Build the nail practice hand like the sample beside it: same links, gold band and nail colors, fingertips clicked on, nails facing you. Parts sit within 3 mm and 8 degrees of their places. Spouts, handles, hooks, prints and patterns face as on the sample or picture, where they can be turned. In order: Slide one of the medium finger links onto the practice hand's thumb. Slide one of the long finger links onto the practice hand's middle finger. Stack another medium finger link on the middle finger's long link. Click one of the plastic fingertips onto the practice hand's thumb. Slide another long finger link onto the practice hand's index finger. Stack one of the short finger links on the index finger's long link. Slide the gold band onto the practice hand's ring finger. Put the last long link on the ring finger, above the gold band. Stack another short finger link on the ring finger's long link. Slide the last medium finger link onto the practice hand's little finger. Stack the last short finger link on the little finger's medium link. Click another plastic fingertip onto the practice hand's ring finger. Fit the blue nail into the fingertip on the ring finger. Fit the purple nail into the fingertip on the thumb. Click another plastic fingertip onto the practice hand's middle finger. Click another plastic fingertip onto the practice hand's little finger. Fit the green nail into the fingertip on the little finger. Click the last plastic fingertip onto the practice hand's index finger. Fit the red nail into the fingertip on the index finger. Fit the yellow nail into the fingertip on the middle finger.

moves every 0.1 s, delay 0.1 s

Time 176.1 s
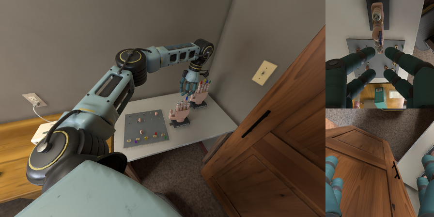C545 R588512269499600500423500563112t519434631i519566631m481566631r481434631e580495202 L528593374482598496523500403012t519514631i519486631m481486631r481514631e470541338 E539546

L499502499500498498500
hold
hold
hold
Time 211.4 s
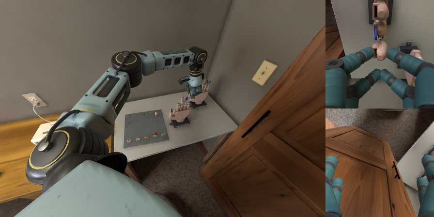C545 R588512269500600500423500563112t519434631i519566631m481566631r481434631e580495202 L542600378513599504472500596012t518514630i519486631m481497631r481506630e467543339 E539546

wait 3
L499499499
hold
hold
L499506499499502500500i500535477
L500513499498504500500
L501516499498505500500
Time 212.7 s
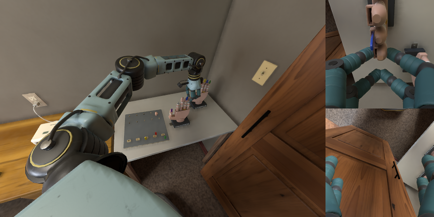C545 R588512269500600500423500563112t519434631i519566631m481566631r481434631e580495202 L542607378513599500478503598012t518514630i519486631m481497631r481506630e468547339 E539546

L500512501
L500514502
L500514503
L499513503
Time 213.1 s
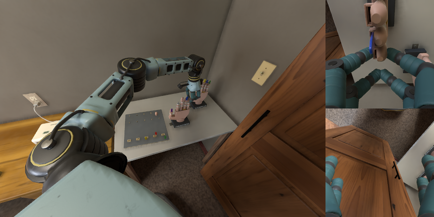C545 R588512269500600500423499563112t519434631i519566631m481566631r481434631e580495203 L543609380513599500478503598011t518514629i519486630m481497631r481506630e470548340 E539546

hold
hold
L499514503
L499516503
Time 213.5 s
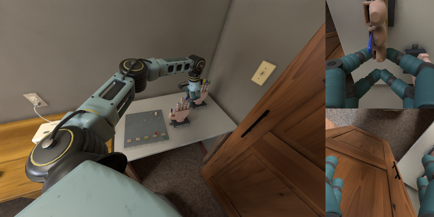C545 R588513269499600500423499563112t519434631i519566631m481566631r481434631e580495204 L543609380513599500478503598011t518513629i519486630m481497631r481506630e471549340 E539546

hold
L499512503
hold
hold
hold
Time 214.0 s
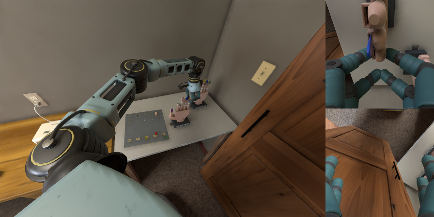C545 R588512269500600500423499563112t519434631i519566631m481566631r481434631e580495204 L543611381513599500478503598011t518513628i519485630m481497631r481506630e472550340 E539546

L499507502
L498503500
L498499499
L497496498
hold
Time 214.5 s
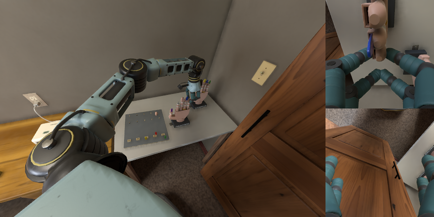C545 R588512269499600500423500563112t519434631i519566631m481566631r481434631e580495203 L542610379513599500478503598012t518513629i519485630m481497631r481506630e470549339 E539546

hold
L498497498
hold
Li500535479
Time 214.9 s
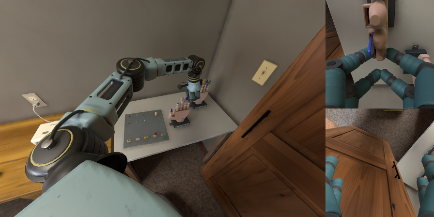C545 R588512268499600500423500563112t519434631i519566631m481566631r481434631e579495202 L542610378513599500478503598012t518514629i519486630m481497631r481506630e468548339 E539546

hold
Lt500489496i500519492m500519489r500482490
L498499499t500501500i500500499m500499500r500499500
Lt500502500i500498500m500498500r500502500
Lt500504500i500496500m500496500r500504500
L499496499t500508501i500493500m500488500r500513500
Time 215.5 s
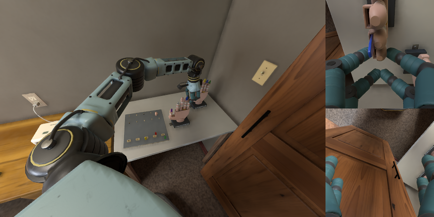C545 R588512268499600500423500563112t519434631i519566631m481566631r481434631e579495202 L542610379514599500478503598016t518516630i519483631m481494631r481508631e468548339 E539546

L499490499t500510501i500492500m500484500r500513500
L499478498t500505501i500496500
L499465498t500500501i500499500
L499458497i500501500
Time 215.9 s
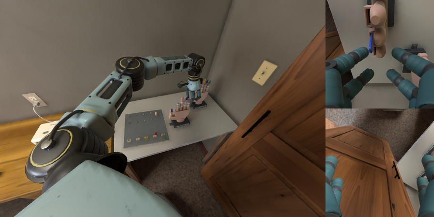C545 R588512269500600500423500563112t519434631i519566631m481566631r481434631e580495202 L542607379513599500478503598032t518524631i519477631m481482632r481520631e468547339 E539546

L497459495
L491468490
L483480482500499500500
L474490474
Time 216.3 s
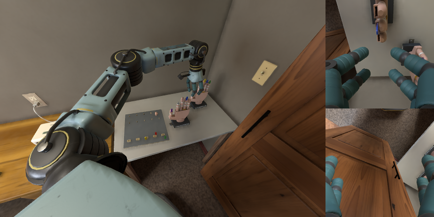C545 R588512269499600500423500563112t519434631i519566631m481566631r481434631e579495202 L541593377514599500478503598029t518522631i519477631m481478631r481522631e466541339 E539546

L466498467500499500500
L464506465500499500500
L469513468500499500500e461502499
L474522472
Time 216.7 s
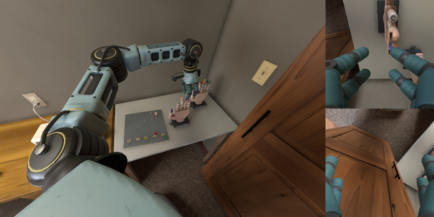C545 R588512269499600500423500563112t519434631i519566631m481566631r481434631e580495202 L531591368514599502477502597028t518522631i519477631m481478631r481522631e451540339 E539546

L476532475500499501500
L476542476500498501500
L477550476
L477555476500498500500
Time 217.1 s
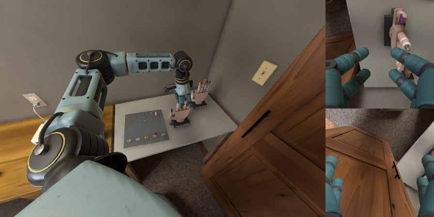C545 R588512269499600500423500563112t519434631i519566631m481566631r481434631e580495202 L522602359514599503475501597028t518522631i519477631m481478631r481522631e440543339 E539546

L477557477
L477558477500498500500
L478558477e488515497
L479557477501498500500
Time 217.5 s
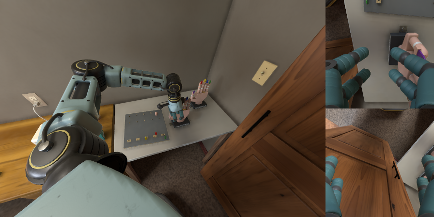C545 R588512269499600500423500563112t519434631i519566631m481566631r481434631e580495202 L514621351513599503473501596028t518522631i519477631m481478631r481522631e433550338 E539546

L479555477
L481548480
L485537485
L490524490
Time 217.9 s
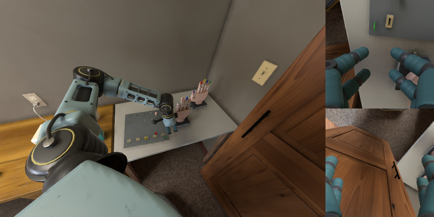C545 R588512269499600500423500563112t519434631i519566631m481566631r481434631e580495202 L507641344513599504471500596028t518522631i519477631m481478631r481522631e430555337 E539546

L495512494
hold
hold
hold
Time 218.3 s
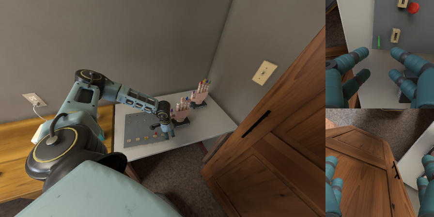C545 R588512269500600500423500563112t519434631i519566631m481566631r481434631e580495202 L505647342513599504471500596028t518522631i519477631m481478631r481522631e429557337 E539546

L500506499500496500500t500494500i500504500m500506500r500495500
L500512500500494500500
L500511499t500494500i500504500m500506500
L500506499500497500500t500496500i500504500m500504500r500495500
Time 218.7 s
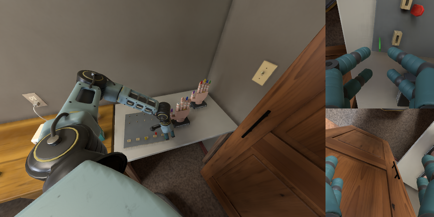C545 R588512269500600500423500563112t519434631i519566631m481566631r481434631e580495203 L505650342513599505467500594021t518517631i519480631m481482631r481518631e430558337 E539546

Li500504500
L500500499i500501500m500502499r500499500
Lt500496498i500505498m500507497r500495498
Lt501500500i500502500m500501500r500499500
